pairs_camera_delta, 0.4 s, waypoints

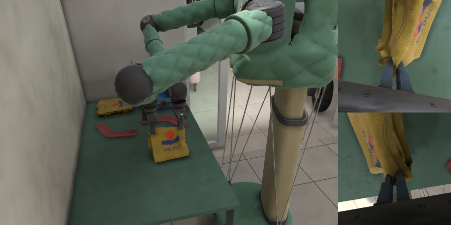R 57 72 1434, 7 86 50, -21 -48 85, 8. L -83 95 1413, 6 86 50, 20 48 -85, 8. Base. Camera 923, -7 -86 -50

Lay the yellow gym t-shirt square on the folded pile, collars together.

R: position x=-7 y=-47 z=-37 rotation rx=-0.1 ry=-1.4 rz=-1.0 grip=-4 | L: position x=-7 y=-44 z=-40 rotation rx=+0.0 ry=-1.3 rz=-0.9 grip=-4 | base forward=+0 left=+0 turn_left=+0.0
